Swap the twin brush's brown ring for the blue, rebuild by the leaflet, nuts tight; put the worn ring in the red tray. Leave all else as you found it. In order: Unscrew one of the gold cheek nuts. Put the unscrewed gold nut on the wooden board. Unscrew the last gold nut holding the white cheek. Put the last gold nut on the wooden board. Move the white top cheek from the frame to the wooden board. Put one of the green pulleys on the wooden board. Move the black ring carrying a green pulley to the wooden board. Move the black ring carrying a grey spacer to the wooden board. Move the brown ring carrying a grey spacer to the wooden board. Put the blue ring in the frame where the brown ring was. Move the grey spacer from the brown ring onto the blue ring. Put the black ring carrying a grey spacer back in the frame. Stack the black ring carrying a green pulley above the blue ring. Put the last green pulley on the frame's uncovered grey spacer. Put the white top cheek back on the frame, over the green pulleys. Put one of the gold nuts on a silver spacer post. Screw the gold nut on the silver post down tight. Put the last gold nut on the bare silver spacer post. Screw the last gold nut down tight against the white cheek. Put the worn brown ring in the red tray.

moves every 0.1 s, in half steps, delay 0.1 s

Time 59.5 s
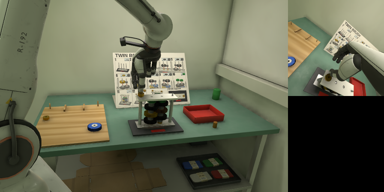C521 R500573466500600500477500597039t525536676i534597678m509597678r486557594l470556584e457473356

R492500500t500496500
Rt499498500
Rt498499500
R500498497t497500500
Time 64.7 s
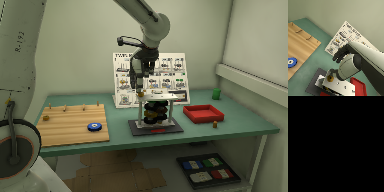C521 R498572465500600500477500597038t524538676i534597678m509597678r486557594l470556584e456472355

R495502486t499489502
R495502486t498489502
R493502484t498487501
R498500483t497487501
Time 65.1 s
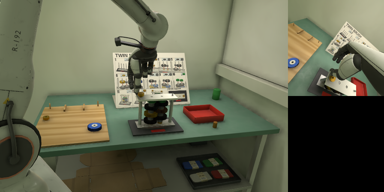C521 R497572464500600500477500597037t524539677i534597678m509597678r486557594l470556584e454471353

R502500482t496486501
R506498483t494489501
R508498485t492491501
R508500485t491493500
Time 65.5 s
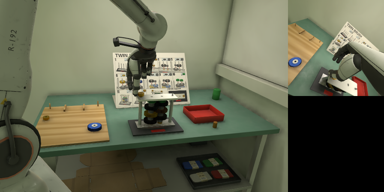C521 R496573461500600500477500597045t526530677i534597678m509597678r486557594l470556584e453471351

R509500486t491497500
R512498489t491500499
R512496489t492503499
R512496489t492506499
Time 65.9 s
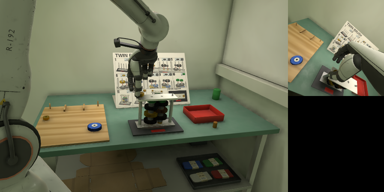C521 R497573458500600500478500597050t523526678i534597678m509597678r486557594l470556584e453470350

R512496492t493508499
R513496496t494509499
R514498498t495510498
R516498499t496511498
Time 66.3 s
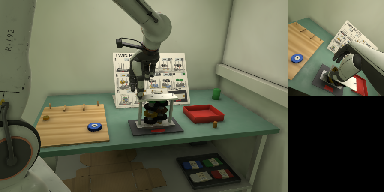C521 R499573456500600500477500597048t519528678i534597678m509597678r486557594l470556584e453470349

R516496502t497512498
R513496505t498513498
R510496507t500513498
R508496509t502514498
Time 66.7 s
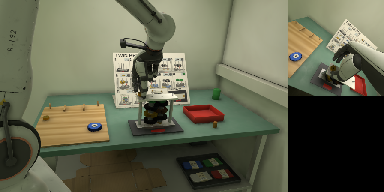C521 R502573456500600500477500597045t516531677i534597678m509597678r486557594l470556584e454471350

R508496509t503514498
R508496506t504514498
R508496503t506513498
R510498502t507511498
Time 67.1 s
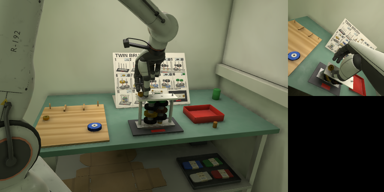C521 R505573457500600500477500597039t516536676i534597678m509597678r486557594l470556584e456471352

R508498500t507509498
R508498500t506507499
R508496500t505504499
R507496499t504502500
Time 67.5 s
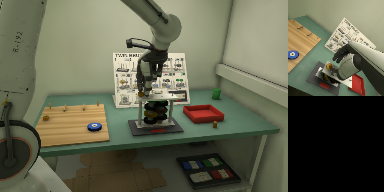C521 R507573458500600500477500597032t521543675i534597678m509597678r486557594l470556584e457472353

Rt503499500
Rt501496501
Rt500495501
Rt500494501
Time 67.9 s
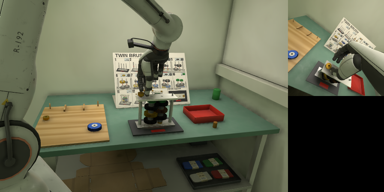C521 R508573458500600500477500597033t524542676i534597678m509597678r486557594l470556584e458472353

Rt499495501
Rt498496500
R499498496t498498500
hold
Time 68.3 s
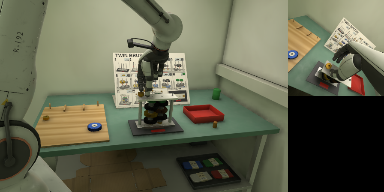C521 R507573458500600500477500597039t523536676i534597678m509597678r486557594l470556584e458472353

hold
R500498497500504500500
R500498486500528500500t500503500i499499500m500499500
R501500475500554500500t501515497i499493499m500493498r500500497l500500498
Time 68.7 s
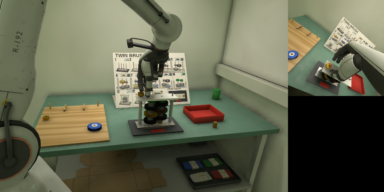C521 R508573457500600500481500598039t522536676i534597678m509597678r486557594l470556584e457472352

R498498472501558499500t500503500i500499500m500498500r500500499l500500501
R495498480501548499500t501514497i499493499m499492498r500500497l501500498
R492498488500540497500t499492502i500502501m500503501r500500502l501500502
R490500490499540499500m500503501
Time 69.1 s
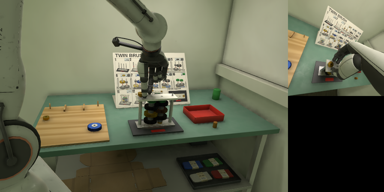C521 R507573453499600500520500598023t522547675i533592677m509591676r486557592l470556583e449469344

R490498490499538499500t499489502
R492498491499536499500t500496501
R492498497500534497500
R492498497500532497500t500501500
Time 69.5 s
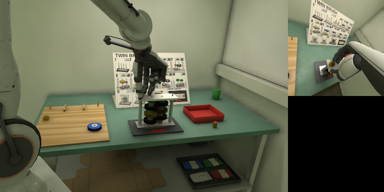C521 R505573451499600500547501588037t521537677i533594678m509595678r486557594l470556585e444468339

R492498497500532500500
R492498497500534500500
R492500500499538499500
R491498503499542499500
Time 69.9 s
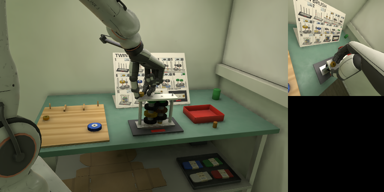C521 R503573451499600500568500573036t521538677i533595678m509595678r486557594l470556585e442467338

R493498507499544499500
R494498505499542499500
R497500503499528499500
hold
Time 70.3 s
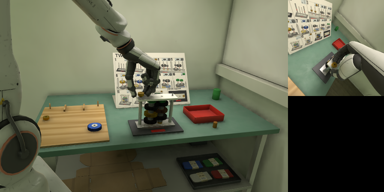C521 R502573452500600500587500549036t521538677i533595678m509595678r486557594l470556585e443468341

R500500497
hold
Rt500504500i500497500m500497500
Rt500509500i500491500m500492500
R500500497t500512500i500488500m500488500
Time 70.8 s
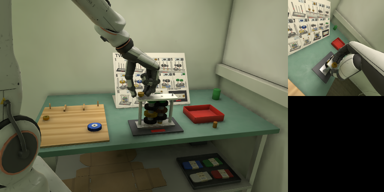C521 R502573452500600500588500548032t521540677i533593678m509594678r486557594l470556585e443468342

Rt500503499i500498499m500499499
Rt501506497i499497498m500499498r500500497l500500498
Rt501513495i499495497m500496497r500500496l500500496
Rt501514496i499492498m500494498r500500496l501500496
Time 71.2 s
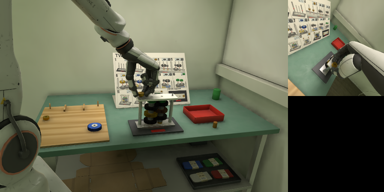C521 R502573452500600500588500548020t521547676i533588678m509589677r486557593l470556584e443468342

R501498499500496500500t501509498i499494499m500496499r500500496l501501496
R501498499500480500500t501510498i499493499m500495499r500500496l501501496
R500498497500462500500i499494498r500500496
R500498497500454500500t501513497i499493498m500495498r500501496l500501497
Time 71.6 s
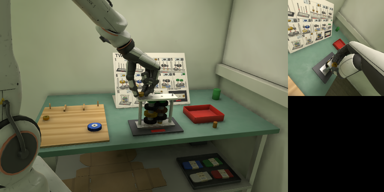C521 R502573452500600499583500556018t522548676i534587678m509587677r486557587l470557579e443468341

R500498497501454501500t501515495i498492497m499493497r500501496l500501497
R502498496501458501500t501516495i498491497m499492497r500501496l500501497
R502498496501462501500r499501496l500501497
R500498497501464501500l500501497
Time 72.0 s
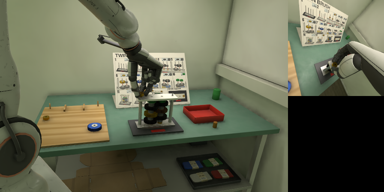C521 R502573452500600499559501581017t521549676i533587678m508587677r486558582l470558575e443467338

R501498499503466500500
R501498499503468500500r500502499
R500500497501466501500
R500500497500462503500
